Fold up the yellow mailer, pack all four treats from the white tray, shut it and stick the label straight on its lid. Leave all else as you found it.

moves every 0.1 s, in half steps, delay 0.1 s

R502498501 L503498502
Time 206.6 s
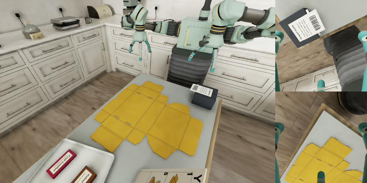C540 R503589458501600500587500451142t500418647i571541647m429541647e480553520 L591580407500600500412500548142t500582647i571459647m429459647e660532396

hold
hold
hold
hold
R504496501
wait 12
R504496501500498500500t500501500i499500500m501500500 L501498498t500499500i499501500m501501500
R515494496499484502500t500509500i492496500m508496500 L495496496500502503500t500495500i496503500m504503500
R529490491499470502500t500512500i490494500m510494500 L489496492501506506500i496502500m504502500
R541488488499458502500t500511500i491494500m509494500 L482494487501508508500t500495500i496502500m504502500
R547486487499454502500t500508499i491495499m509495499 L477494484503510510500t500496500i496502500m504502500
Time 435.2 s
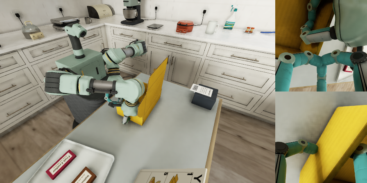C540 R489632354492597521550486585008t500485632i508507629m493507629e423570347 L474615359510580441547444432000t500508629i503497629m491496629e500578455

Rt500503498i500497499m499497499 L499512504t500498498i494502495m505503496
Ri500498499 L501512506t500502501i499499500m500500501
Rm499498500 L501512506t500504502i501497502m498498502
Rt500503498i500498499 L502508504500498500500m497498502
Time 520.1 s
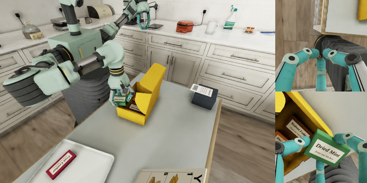C540 R481607364504600498401504513054t500469645i533516646m467516646e422557323 L510556494508597475506475403010t500513646i511493646m489493646e487539563

R581502610500536493500m513498497
R582506609500534493500
R569516589502528494500
R547536554501518498500
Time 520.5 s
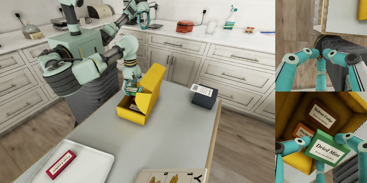C540 R495607382507600496406508533054t500469645i533517646m467516646e441557336 L511556494508597475506475403010t500513646i511493646m489493646e487539563

R525540520
R509530501502502501500
R501512498
hold
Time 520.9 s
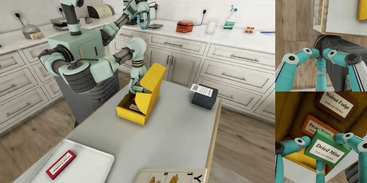C540 R502613389507600496409508541054t500469645i533517646m467516646e448561341 L511556494508597475506475403010t500513646i511493646m489493646e487538563

hold
Rm514498497
hold
hold
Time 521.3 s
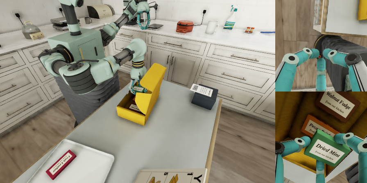C540 R502614389507600497409508540054t500469645i533517646m467517646e449562341 L510556494508597475506475403010t500513646i511493646m489493646e487539563

R495498496
R495498494
Rt500502500
hold
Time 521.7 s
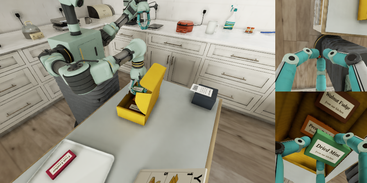C540 R502614389507600497409508540054t500469645i533517646m467517646e448562341 L511556494508597475506475403010t500513646i511493646m489493646e487539563

Rm513498497
Rt500501499i487498497m512498497
Ri488499498m511499498
R497498500t500499500i489499498
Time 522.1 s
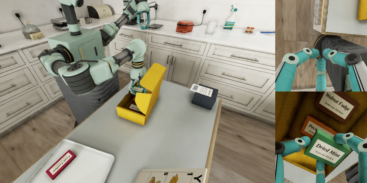C540 R502614389507600497409508540054t500469645i533517646m467517646e448562341 L511556494508597475506475403010t500513646i511493646m489493646e487539563

R501516498t500501500i487498497m513498497
R505538496500500503500t500503499i484496496m516497496
R509556494502500504500t500504499i486494496m514494496
R509558494504500505500m513494496
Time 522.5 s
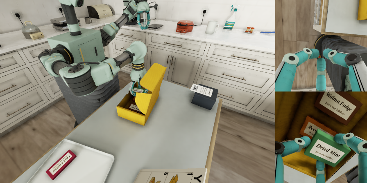C540 R502618388506600497409507540054t500469645i533517646m467517646e448563341 L510556494508597475506475403010t500513646i511493646m489493646e487539563

R506550495i487495496
R505540496502500504500t500502499i489496497m511497497
R502524497t500501499i495499499m505499499
Rt500500499i500501500m500501500
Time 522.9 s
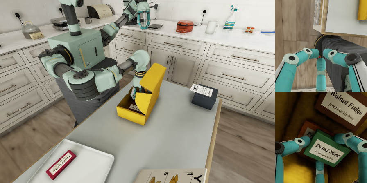C540 R504626388503600498409504540054t500468645i533516646m467516646e450569341 L511556494508597475506475403010t500513646i511493646m489493646e487539563

R498502499t500499500i502501500m499501500
Rt500497500i503502500m498502500
Rt500496501i503502500m497502500
Rt500491501i505504500m495505500
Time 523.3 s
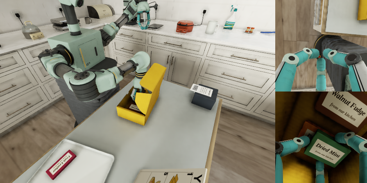C540 R504628388503600498409503540059t500466644i536518646m465517646e450570341 L510556494508597475506475403010t500513646i511493646m489493646e487539563

Rt500492501i502503500m497504500
Rt500493501i501503500
hold
R496496499t500498501
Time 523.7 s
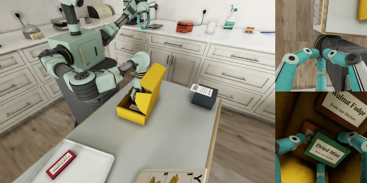C540 R504628388503600498409503540071t500457646i538521646m462521646e450570341 L511556494508597475506475403010t500513646i511493646m489493646e487539563

R493476500500500497500i500501501
R488448503499500494500
R482414504497500493500
R473394503496502492500t500497500i502501500m498502501
R458406477t500493500i505503500m494504501
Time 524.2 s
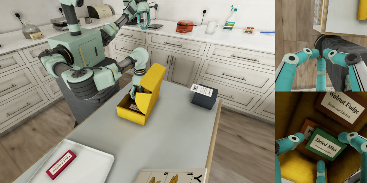C540 R503621388505600498409506540072t500456647i538522647m462521646e449566341 L511556494508597475506475403010t500513646i511493646m489493646e487539563

R438434443498504496500
R421466411500504500500i504502500
R414484393502506501500
R412492390
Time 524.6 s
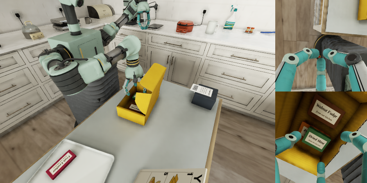C540 R495609381508600496410509542084t500450647i543525647m456525647e440558334 L511556494508597475506475403010t500513646i511493646m489493646e487539563

R411494391502506504500
R410494396502506504500
R409496397502506504500
R406498398502506504500
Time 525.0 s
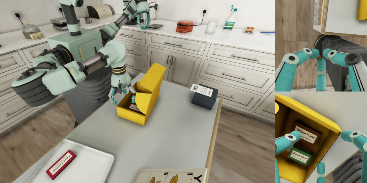C540 R480608363507600497411507545085t500449647i544525647m456525647e421558322 L510556494508597475506475403010t500513646i511493646m489493646e487539563

R403500398
R402502400500506503500
R403504402500506503500
R402506404501506506500
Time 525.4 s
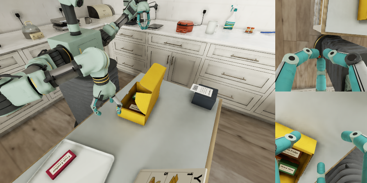C540 R464608346506600498412506548085t500449647i544525647m456525647e399560315 L510556494508597475506475403010t500513646i511493646m489493646e487539563

R403508402
R404512401500506503500
R407514400500506503500
R407518400500506503500
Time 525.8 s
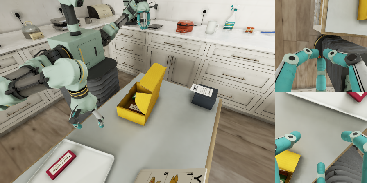C540 R448609329504600499414504550085t500449647i544525647m456525647e379564313 L510556494508597475506475403010t500513646i511493646m489493646e487539563

R409520400499506504500
R412524400499506504500
R415524402499506504500
R426522414500504503500
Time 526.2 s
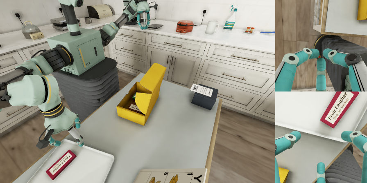C540 R433613312502600499415502553085t500449647i544525647m456525647e363569315 L510556494508597475506475403010t500513646i511493646m489493646e487539563

R440516432500504503500
R462508457
R480502480
hold
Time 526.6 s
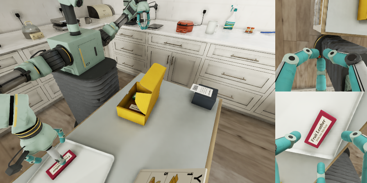C540 R422617299500600500417500555085t500449647i544525647m456525647e355572317 L510556494508597475506475403010t500513646i511493646m489493646e487539563

hold
hold
hold
hold
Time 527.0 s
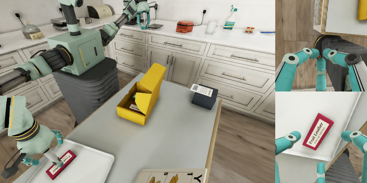C540 R421617298500600500417500556085t500449647i544525647m456525647e355572317 L510556494508597475506475403010t500513646i511493646m489493646e487539563

hold
R502496504
hold
hold
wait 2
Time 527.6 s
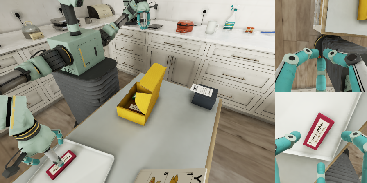C540 R422617299500600500417500556085t500449647i544525647m456525647e355572317 L510556494508597475506475403010t500513646i511493646m489493646e487539563

R499518504500498500500
R498540506
R498558506
R498560503500498500500
R498554503
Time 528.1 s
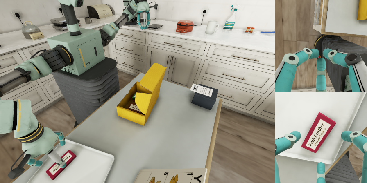C540 R422622299500600500416500555085t500449647i544525647m456525647e354573317 L510556494508597475506475403010t500513646i511493646m489493646e487539563

R499546502
R499528502
R499512502
hold
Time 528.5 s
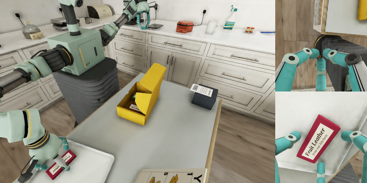C540 R422631299499600500416499554085t500449647i544525647m456525647e354575317 L510556494508597475506475403010t500513646i511493646m489493646e487539563

Rt500504500i496498500m503498500
Rt500512500i490494500m510494500
Rt500512500i490494500
Rt500511500i491495500m510495500
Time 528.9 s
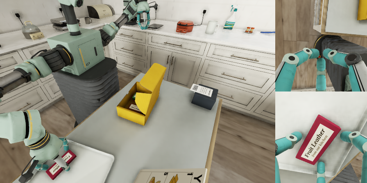C540 R422631299500600500416500554077t500454647i540523647m459523647e354575317 L510556494508597475506475403010t500513646i511493646m489493646e487539563

Rt500504500i494497499m506497499
Rt500508498i489494497m511494497
Rt500513496i484490495m515490495
Rt500514496i487490495
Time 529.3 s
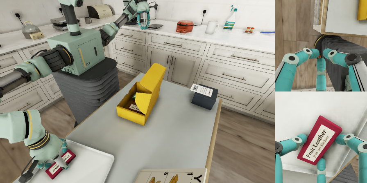C540 R422631299500600500416500554059t500462647i531519646m469519646e354575317 L510556494508597475506475403010t500513646i511493646m489493646e487539563

Rt500515496i491490497m509490497
Rt500512497i500491499m500492499
Rt500510498i500495500m500495500
Rt500508499i502496500m498497500
